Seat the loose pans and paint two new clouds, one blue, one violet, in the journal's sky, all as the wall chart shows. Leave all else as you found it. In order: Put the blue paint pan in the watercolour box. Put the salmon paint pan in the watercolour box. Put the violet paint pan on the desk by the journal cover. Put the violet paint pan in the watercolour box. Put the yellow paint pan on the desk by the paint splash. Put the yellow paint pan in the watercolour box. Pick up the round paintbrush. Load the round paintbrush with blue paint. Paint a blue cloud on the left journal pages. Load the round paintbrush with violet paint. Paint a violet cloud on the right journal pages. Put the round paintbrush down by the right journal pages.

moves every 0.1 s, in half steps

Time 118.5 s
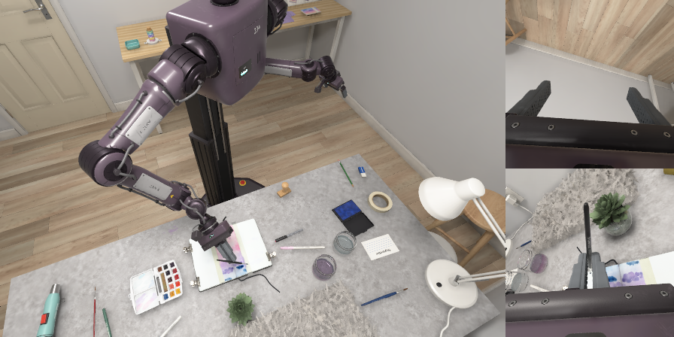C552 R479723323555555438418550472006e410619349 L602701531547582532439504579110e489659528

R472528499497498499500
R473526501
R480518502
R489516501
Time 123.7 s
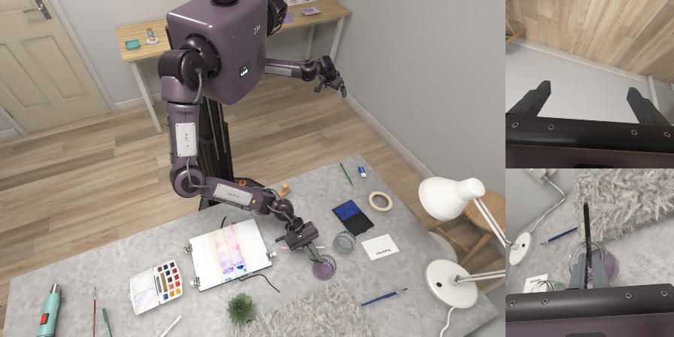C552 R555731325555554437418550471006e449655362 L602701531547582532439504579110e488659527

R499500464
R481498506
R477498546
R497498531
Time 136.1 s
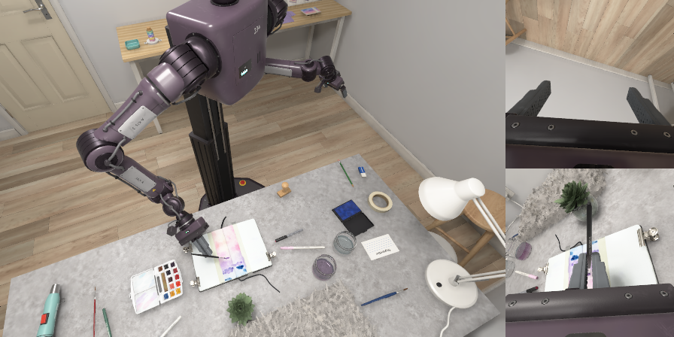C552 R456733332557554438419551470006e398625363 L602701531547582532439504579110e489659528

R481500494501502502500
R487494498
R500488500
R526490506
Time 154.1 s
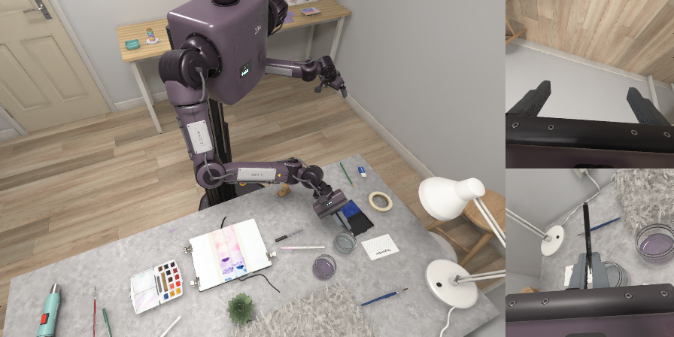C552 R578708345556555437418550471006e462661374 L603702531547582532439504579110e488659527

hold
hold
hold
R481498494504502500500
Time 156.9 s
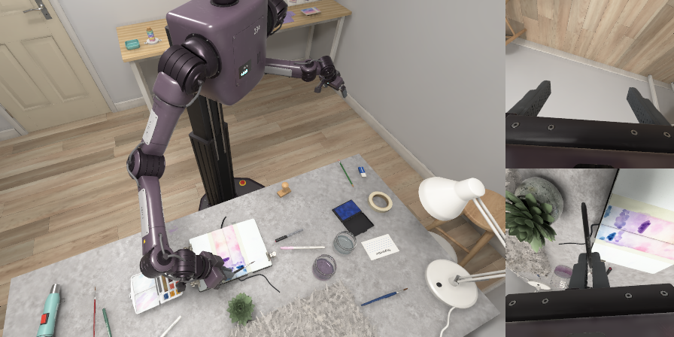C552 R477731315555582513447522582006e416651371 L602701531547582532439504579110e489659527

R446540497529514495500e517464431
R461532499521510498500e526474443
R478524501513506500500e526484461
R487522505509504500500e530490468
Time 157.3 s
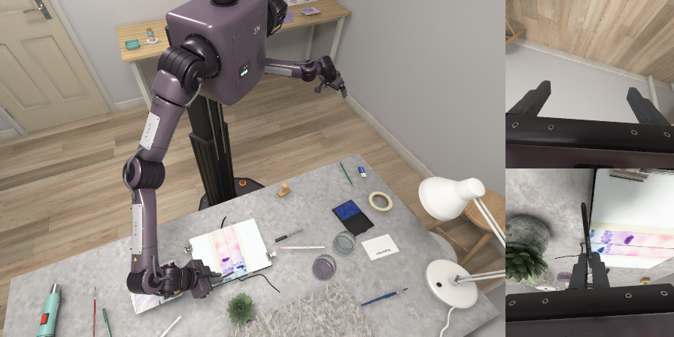C552 R468739314559578523454509589006e421645359 L602701531547582532439504579110e489659527

R491524509509502500500e545490462
R494524510511502499500e571484450
R489518497505506502500e572482452
R487516489e547486473
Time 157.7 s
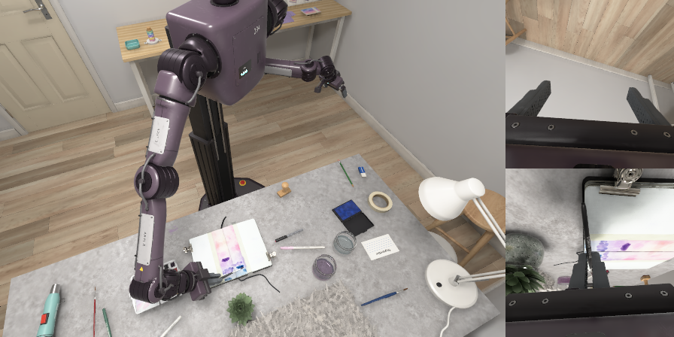C552 R466744314560576526457503590006e434641350 L602701531547582532439504579110e489659527

R491518500503502501500e523494488
R493518504
R495518503502500499500
R499518507504500498500e494500501
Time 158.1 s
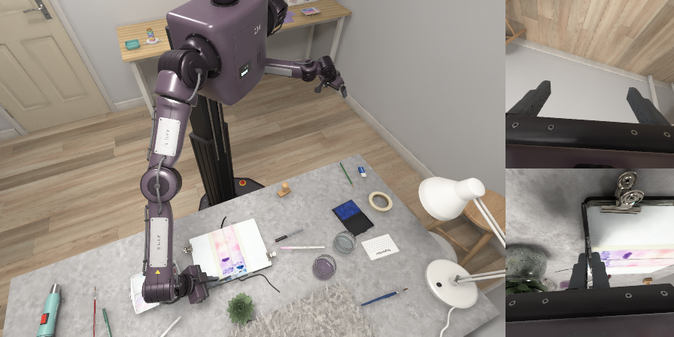C552 R465748313560575526458502591006e437641348 L602701531547582532439504579110e489659527

R500518509e496504505
R499516507e505506504
R500508504500502500500
hold
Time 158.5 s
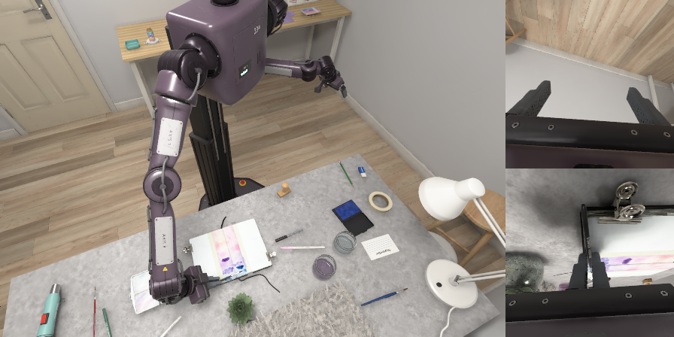C552 R465751314561574527459501591006e437641349 L602701531547582532439504579110e489659527

hold
hold
R499502503501498502520
hold
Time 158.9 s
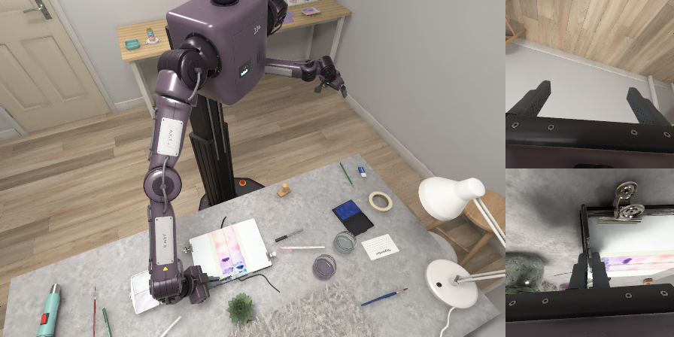C552 R465751314561574528458500591006e437641349 L602701531547582532439504579110e489659527

R499502503500500500500
hold
hold
hold
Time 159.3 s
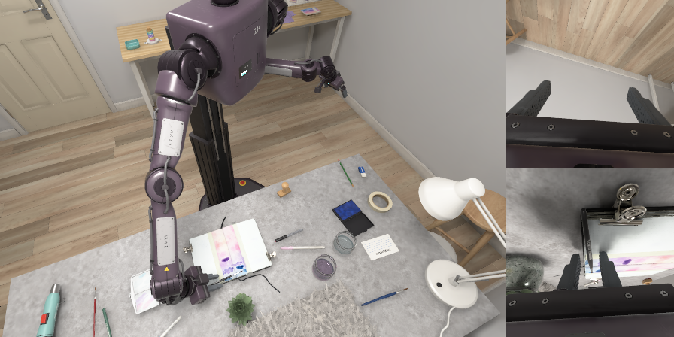C552 R465751314561574528458500591026e438641349 L602701531547582532439504579110e489659527

R499490503
R500476504
R498466508501502502534
R494464510499500503500e436486512
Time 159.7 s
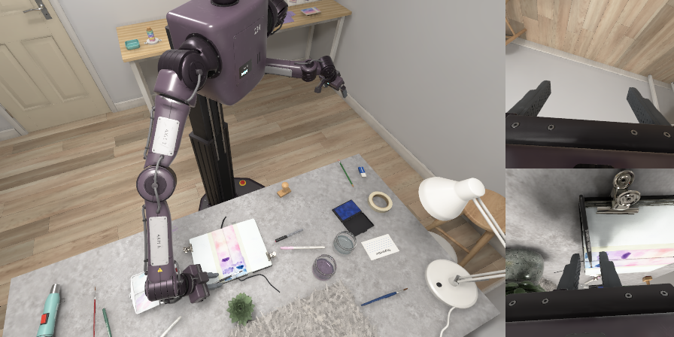C552 R465747315561575528459499591026e433640349 L602701531547582532439504579110e489659527

R494464510497498504500e424484519
R495462507
R495462507498500501500
R492466515497500504500
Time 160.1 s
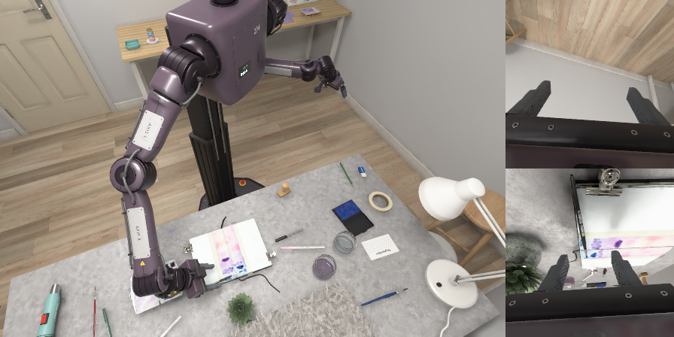C552 R464740316559576527458500591060e418636353 L602701531547582532439504579110e489659527

R487464526494500510500e431482540
R477462533492500515500e430486552
R472460536492500515500e438488554
R467454543490500519500e435480560
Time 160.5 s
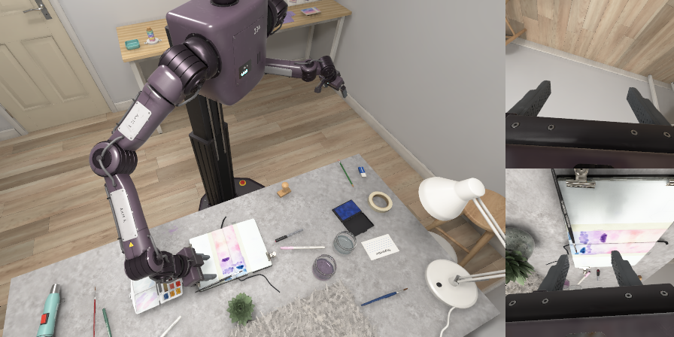C552 R459732323550583523458500591060e402632364 L602701531547582532439504579110e489659527

R459446554488500525500e432466567
R455442559487500527500e441472575
R456444558487500527500e455482577
R463456550490500524500e468482558
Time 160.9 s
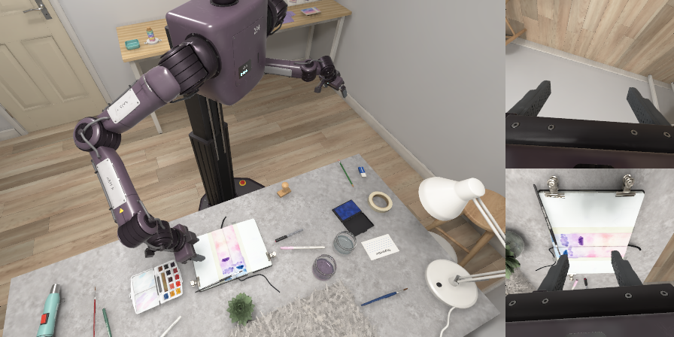C552 R449720334532594514458500591060e389626380 L602701531547582532439504579110e489659527

R474468537493500517500
R486482521498500508500
R495494507499500503500
R501500502
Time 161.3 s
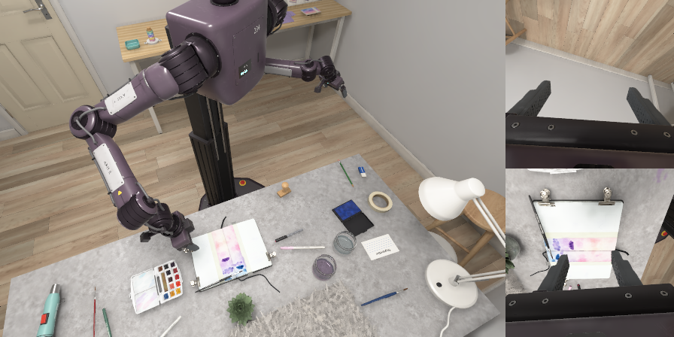C552 R445715339524597510459500591060e386623386 L602701531547582532439504579110e489659528

hold
hold
hold
hold
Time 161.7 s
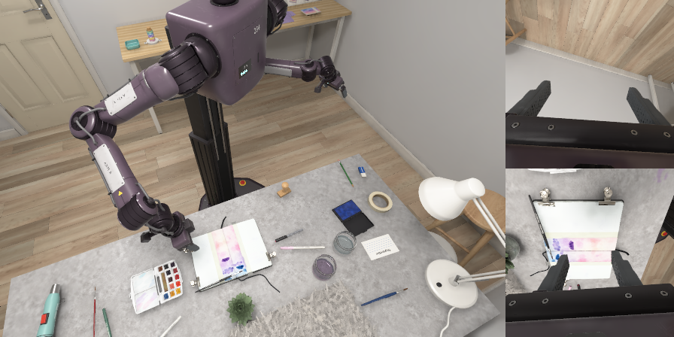C552 R445715339524597511458500591060e386623385 L602701531547582532439504579110e489659527

R503500505
hold
hold
hold
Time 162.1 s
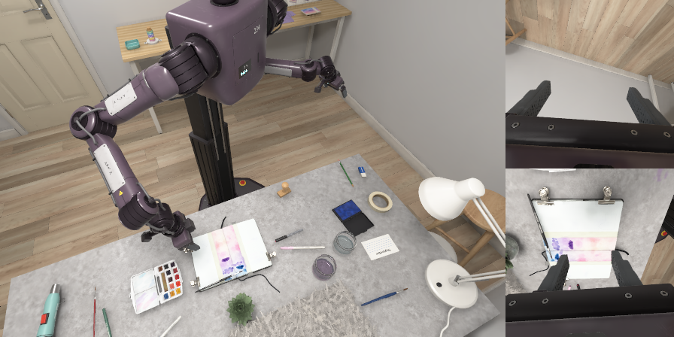C552 R446716340524597511458500591060e386623386 L602701531547582532439504579110e489659527

hold
hold
hold
hold
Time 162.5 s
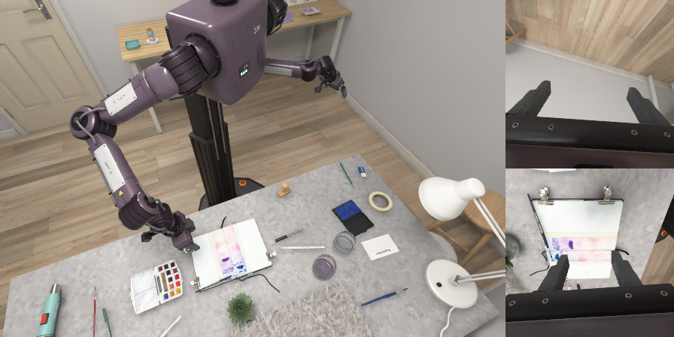C552 R446716340524597511458500591060e386623386 L602701531547582532439504579110e489659527

hold
hold
hold
hold
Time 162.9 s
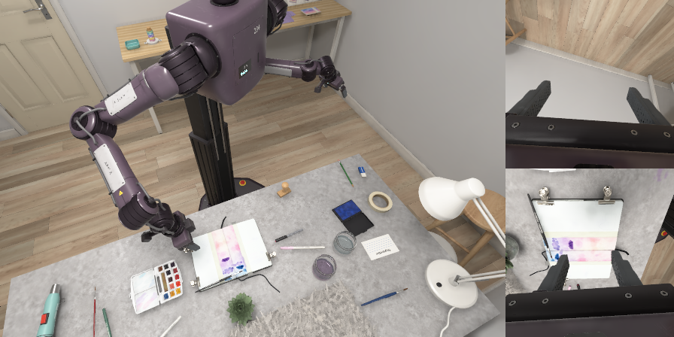C552 R446716340524597511458500591060e386623386 L602701531547582532439504579110e489659527

hold
hold
hold
hold
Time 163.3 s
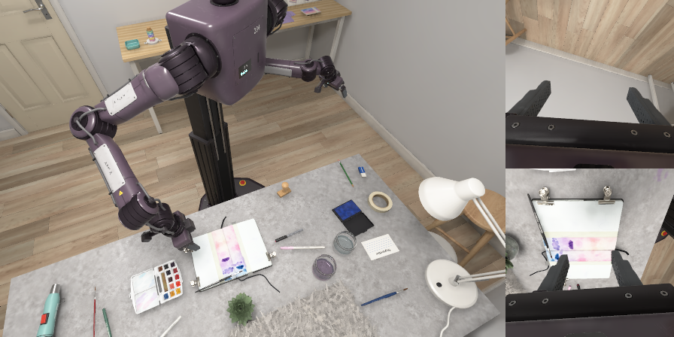C552 R446716340524597511458500591060e386623386 L602701531547582532439504579110e489659527

done
